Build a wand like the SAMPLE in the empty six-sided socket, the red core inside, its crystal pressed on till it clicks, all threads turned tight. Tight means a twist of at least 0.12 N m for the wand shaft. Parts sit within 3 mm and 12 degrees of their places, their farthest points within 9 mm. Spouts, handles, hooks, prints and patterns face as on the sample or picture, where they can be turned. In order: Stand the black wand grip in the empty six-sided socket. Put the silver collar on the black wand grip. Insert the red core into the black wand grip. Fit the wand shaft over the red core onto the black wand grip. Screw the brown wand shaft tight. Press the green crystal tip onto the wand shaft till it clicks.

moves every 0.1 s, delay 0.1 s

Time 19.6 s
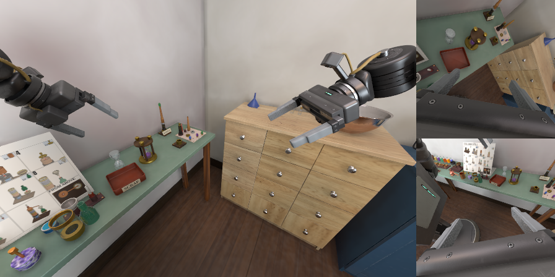C531 R545540328419558502496492600110e638535287 L421545345527578557589457516110e454474279 E503532

hold
R500501500500501499500
R502504500498504497500
R504510501494508494500e501491495
R508516502491514491500e502486491
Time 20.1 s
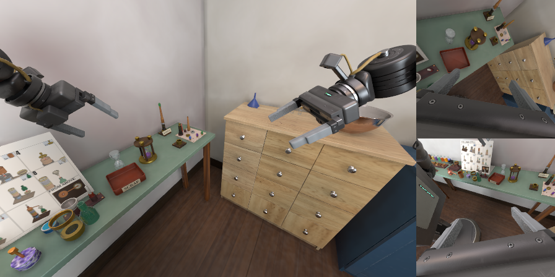C531 R546542328421562504502496600110e638534286 L421545345527578557589457516110e454474279 E503532

R514522503489521488500e503483488
R522527503487527485500e503480485
R530530504486533484500e503477482
R537530503487538484500e504476479
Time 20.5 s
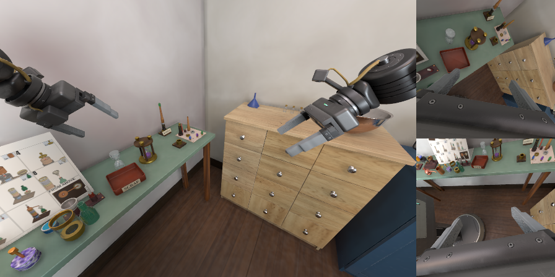C531 R553551329436575515532509594110e639528282 L421545345527578557589457516110e454474279 E503532

R545528502490542485500e505476475
R552526500492544487500e505478473
R556523497494545489500e505480472
R557519494497544491500e504481472
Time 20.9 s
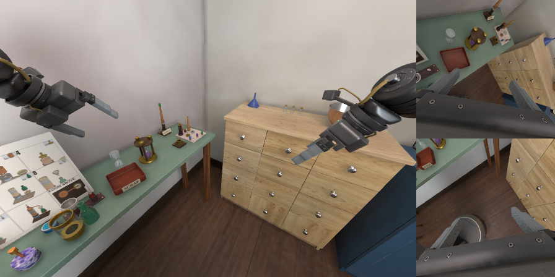C531 R575564329472589535586508550110e642517269 L421545345527578557589457516110e454474279 E503532

R554514492500541493500e505485473
R549510491502536495500e504489476
R543508490503531496500e503491479
R534506491503524498500e502493483
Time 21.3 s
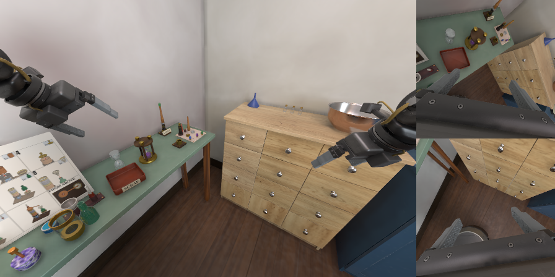C531 R594569326497590543600502504110e643513260 L421545345527578557589457516110e454474279 E503532

R524504492503518499500e502495488
R514502495502510499500e501497493
R506501498501504499500
R501500500
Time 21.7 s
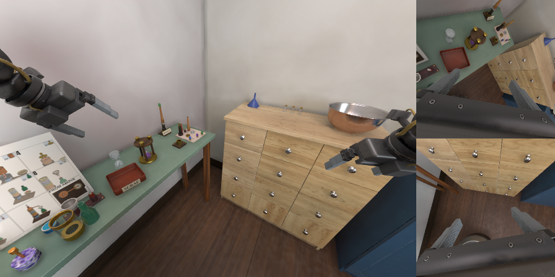C531 R603570323508588546598500482110e644511255 L421545345527578557589457516110e454474279 E503532

hold
hold
hold
B502500499
B510500498
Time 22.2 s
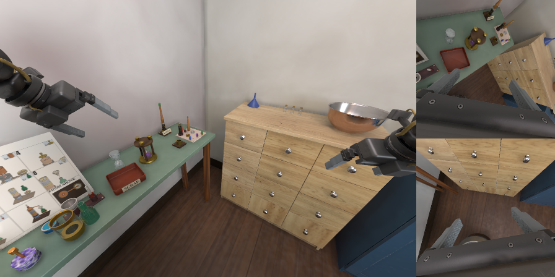C531 R603570323509588546598500482110e644511255 L421545345527578557589457516110e454474279 E503532

B522500495
B534500492
B545500489
B553499487
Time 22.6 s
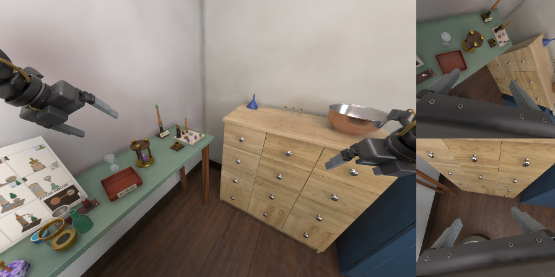C531 R603570324509588547598500482110e644511256 L421545345527577558589457516110e455475280 E503532

B559499485
B563499485
B565499486
B564499485
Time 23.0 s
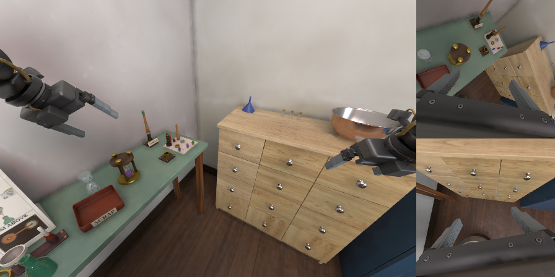C531 R603570323509588546598500482110e644511255 L421545345527577557589457516110e454474279 E503532

B560499486
B553499488
B545499490
B535500493
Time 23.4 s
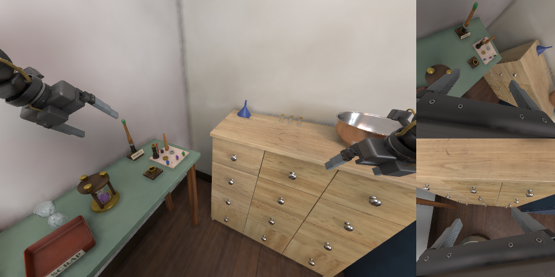C531 R603571323508588546598500482110e644511254 L421546344527578557589457516110e454474278 E503532

B524500495
B511500497
B503500502
B501500511
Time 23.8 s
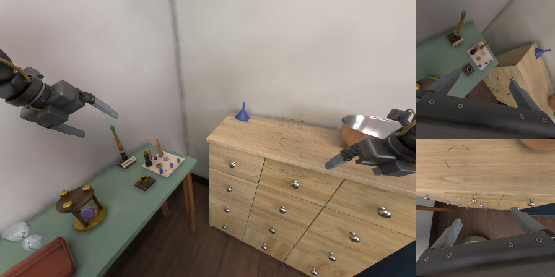C532 R603571323508588546598500482110e644511254 L421546344527578557589457517110e454474278 E503532

B502500521
L498501502 B504500531
B506500540
R499500501 B507500549
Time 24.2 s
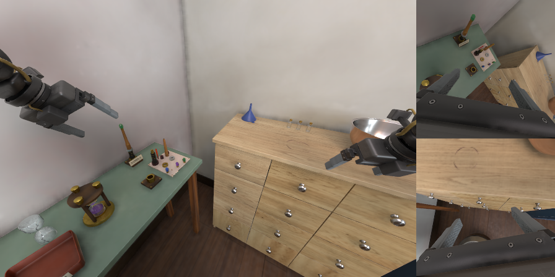C531 R603570323508588546598500482110e644511255 L421545345527578557589457516110e454474279 E503532

L499500499 B507500556
B508500563
R498500500 B510501568
L499500500 B510501573
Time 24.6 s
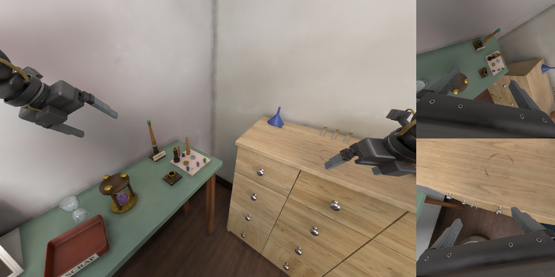C531 R603570324508588546598500482110e644511255 L420545344527578557589457516110e454474279 E503532

R499500501 B511501577
L499500499 B511501578
B511501581
B511501581
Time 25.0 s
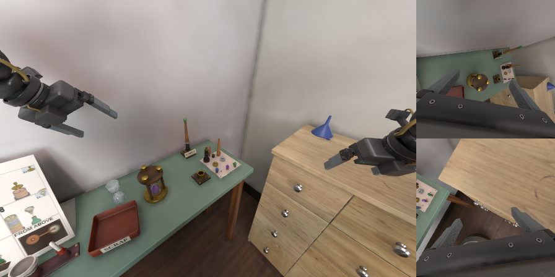C531 R602570324508588546598500482110e644511255 L420545344527578557589457516110e454474279 E503532

B511501578
B511501576
B510501573
B509501566
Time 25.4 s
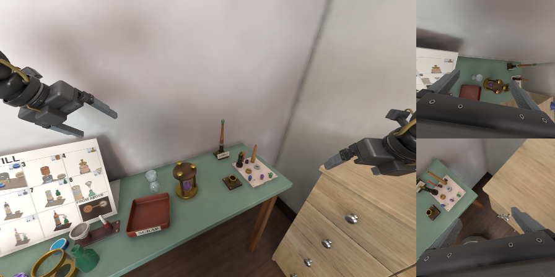C531 R602570324508588546598500482110e644511255 L420545344527578557589457516110e454474279 E503532

B508501561
B508500553
B507500546
R501500499 L501500500 B505500538
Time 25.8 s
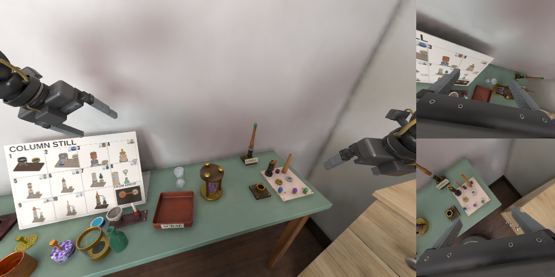C531 R602570324509588546598500482110e644511255 L420545344527577557589457516110e454474279 E503532

B503500528
B502500517
R502499498 L502499500 B501500508
hold
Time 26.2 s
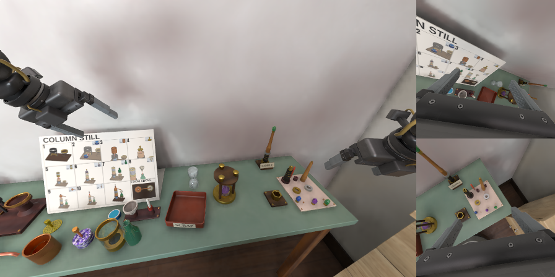C531 R603570323509588546598500482110e644511255 L420545344527577557589457516110e454474279 E503532

hold
hold
R499500500
hold
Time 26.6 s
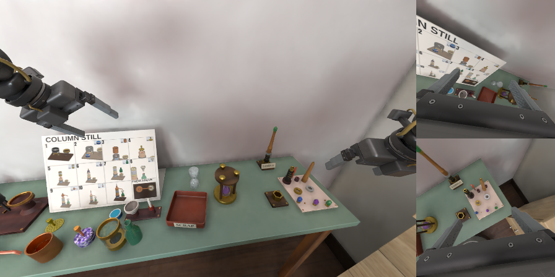C531 R603570323508588546598500482110e644511255 L421545345527578557589457516110e455474279 E503532

hold
hold
E486502
E459507
E425513
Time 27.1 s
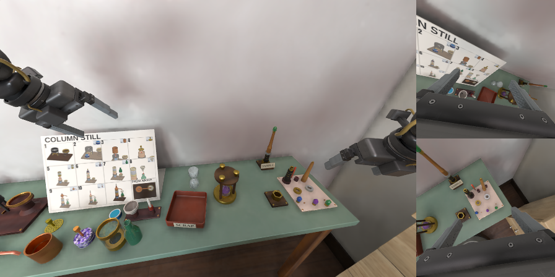C531 R602570324508588546599500483110e644511256 L419545344526578558589457517110e454474278 E502532

E396518
E378521
E379521
E396518
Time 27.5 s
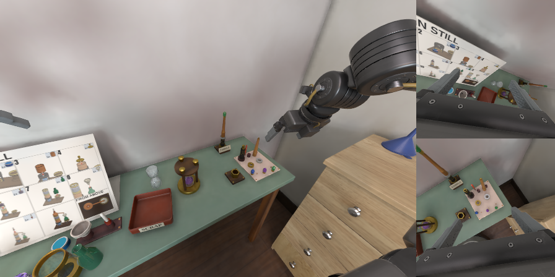C536 R549569360487588545596500528110e617510317 L377544297498578563572457555110e437473254 E476536

E428512
hold
hold
hold
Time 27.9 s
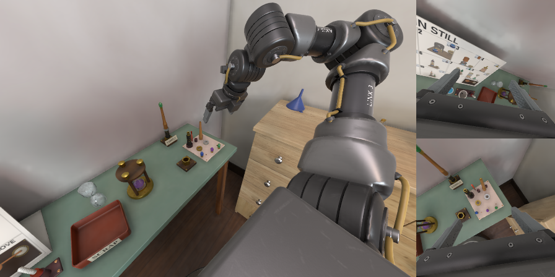C539 R509568369474588539584500555110e586508348 L363543258480578560553457573110e432472234 E459539

hold
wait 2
R499499500500500500460
R496498501500502500460
R490498503499504500460e488487497
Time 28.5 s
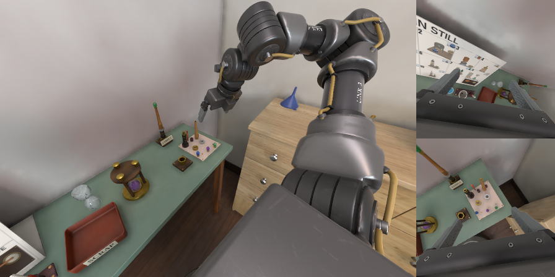C539 R506568369473588539583500556110e584508350 L362542256479578559551457574110e432472233 E458539

R480509507499506499460e474483500
R470521510499508499460e459486507
R463530512498510499500
R460533513498511500500
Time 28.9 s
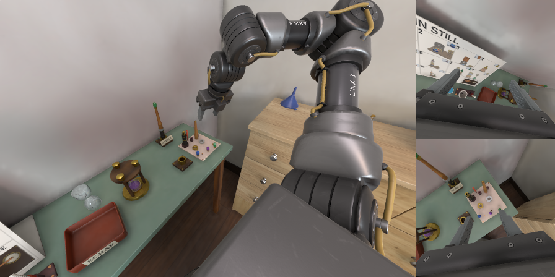C539 R499571372478589540587500549053e573503351 L362542256478577559551457574110e432472233 E458539

R460534513498511500500
R461533512498511499500
R464530511499510499500
R469527510499509500500
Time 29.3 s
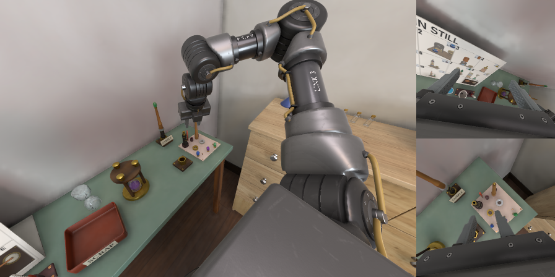C539 R482585377485591540594500535042e550504357 L362542256478578559551457574110e432472233 E458539

R480522507499506500500e471509503
R490516505500504500500
R497510502
R499506501
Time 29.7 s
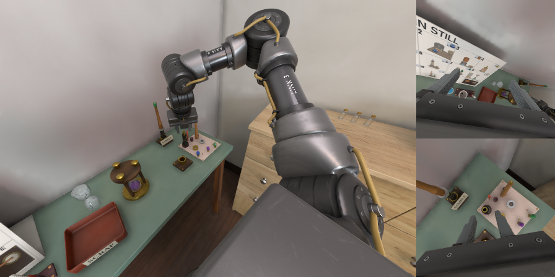C539 R473595381490591540597499525042e535508359 L362542256479578559551457574110e433472233 E458539

R500503500
hold
hold
hold
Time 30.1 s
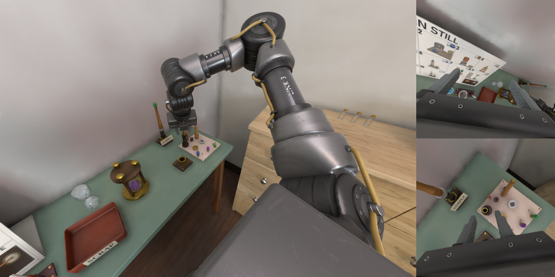C539 R473596381490591540597500525042e535509359 L362542256479578559551457574110e433472233 E458539

R499506503499500501500
R498513507
R498520510
R498522510
R498519508
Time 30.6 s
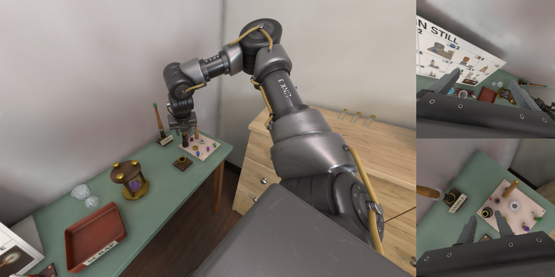C539 R472602384490591539597500525042e534514362 L362542256479578559551457574110e432472233 E458539

R498514506
R499509504
R499505502
R500502501
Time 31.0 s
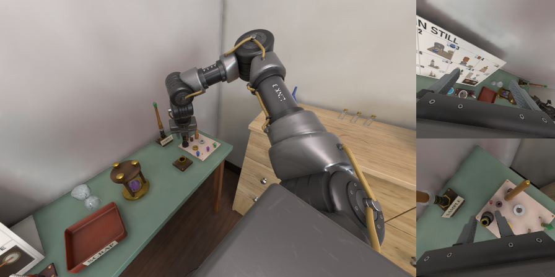C539 R472607386489591539597500525042e533517363 L362542256479578559551457574110e433472233 E458539

R500501500
hold
R500500500500500500472
hold
hold
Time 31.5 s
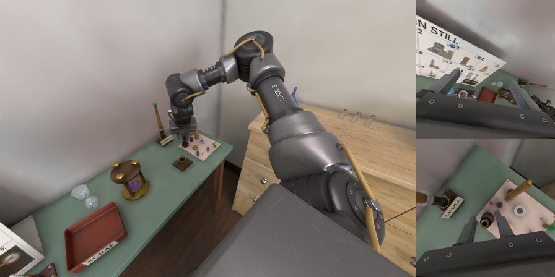C539 R471608387489591539597501525042e533518363 L362542256479578559551457574110e433472233 E458539

hold
hold
hold
hold
R500500500500500500493
R500500500500500500504
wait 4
R500492500
R500484498
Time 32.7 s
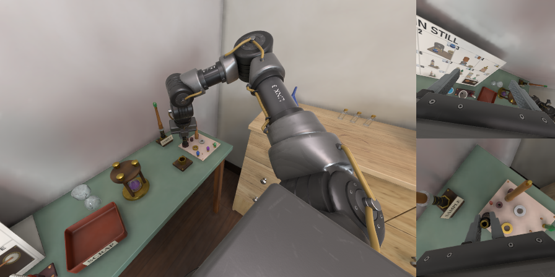C539 R472608387489591539597500525019e533517363 L362542256479578559551457574110e433472233 E458539

R500480491500495500500
R500480484500489500500
R499484476500484500500
R499489471500482500500
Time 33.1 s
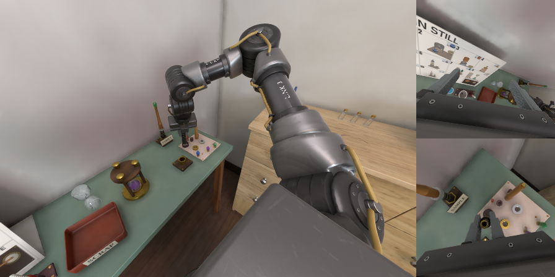C539 R471601383486591539595501532019e536514362 L362542256479578559551457574110e433472233 E458539

R499491469500481500500
R500491468500481500500
R500491467499482500500
R500492468499482500500
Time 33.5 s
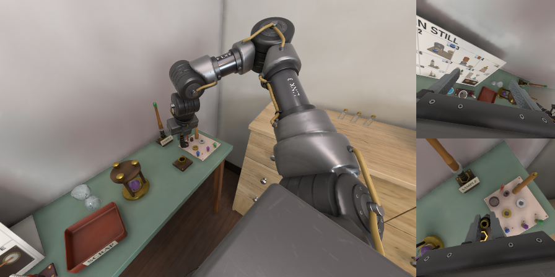C539 R471597371477591534583500556019e542511361 L362542256479578559551457574110e433472233 E458539

R500493471500483500500
R500496476500485500500
R499501484500489500500
R499506491499493500500
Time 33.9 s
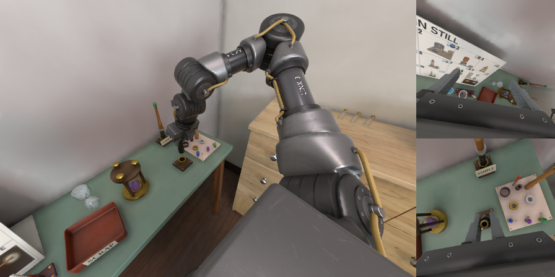C539 R471594358469591527565500576019e546509360 L362542256479578559551457574110e432472233 E458539

R499507497
R500506499500498500500
hold
hold
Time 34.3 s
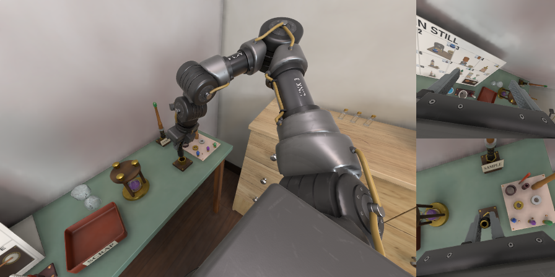C539 R471596356467591525562501579019e546511361 L362542256479578559551457574110e433472233 E458539

hold
R500505500500498500500
R500511500500496499500
R501513501500496500500
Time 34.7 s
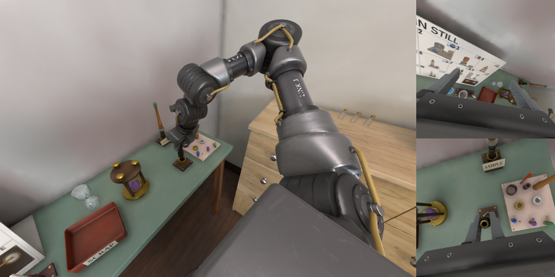C539 R471599356467591524559500581019e546513362 L362542256479577559551457574110e433472233 E458539

R501513500
R501512500500499500500
R500511499e495503502
R500511500
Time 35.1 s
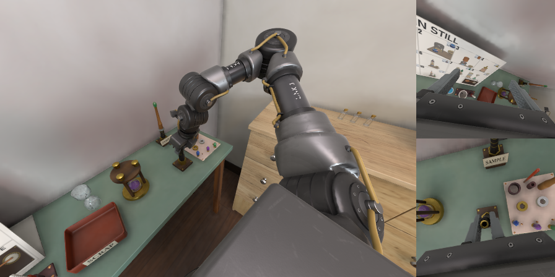C539 R471603357466591523557501582019e546516363 L362542256479578559551457574110e432472233 E458539

R500510500
R500508500
R500505500
hold
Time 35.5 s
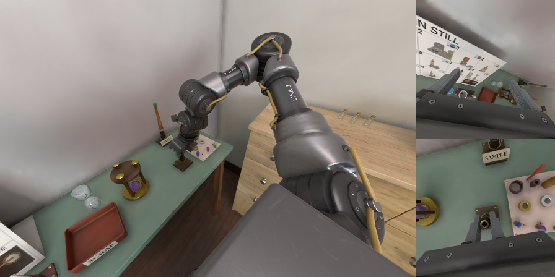C539 R471608356467591523557500582019e544518364 L362543256479578559551457574110e432472233 E458539

hold
R500501500500500500518
hold
hold
hold
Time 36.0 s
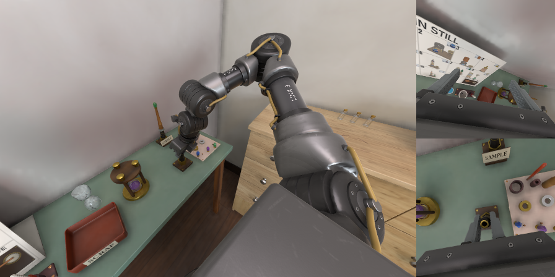C539 R471608357467591523557500582035e544519364 L362543256479578559551457574110e432472233 E458539

hold
hold
R502495498
R504489497
R505478497
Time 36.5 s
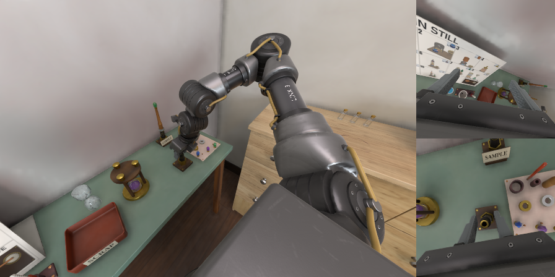C539 R471607356466591523557500582037e544518364 L362543256479578559551457574110e432472233 E458539

R505468497500502500500
R504458498500503500500
R504450501500505500500e513468481
R509458510500508499512
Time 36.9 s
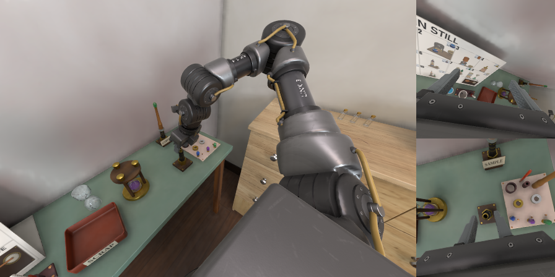C539 R473592355467591524560500580037e550507358 L362543256479578559551457574110e432472233 E458539

R517480524500513499500
R523505536500516500500
R525524541500516500500
R525534541500516500500
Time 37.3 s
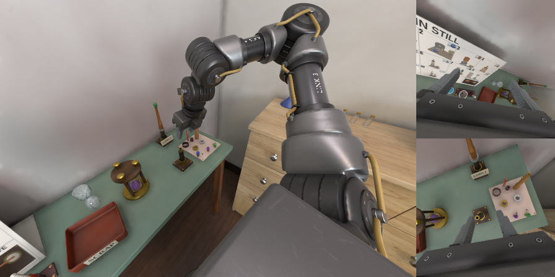C539 R479585364471591529572500570049e556506358 L362542256479577560551457574110e432472233 E458539

R524536539500515500500e511523510
R523534536501514499500e509522509
R522532534501513499500e507521508
R517528527501511500500e506522508
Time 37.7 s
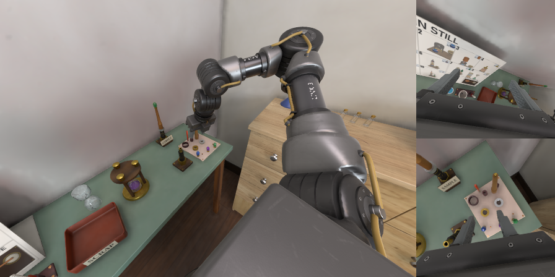C539 R489599380479592534585500553049e561517362 L362542256479577559551457574110e432472233 E458539

R509521517501507500500e504522508
R503515508500504500500e501519507
R500509503e499508503
Re499503501
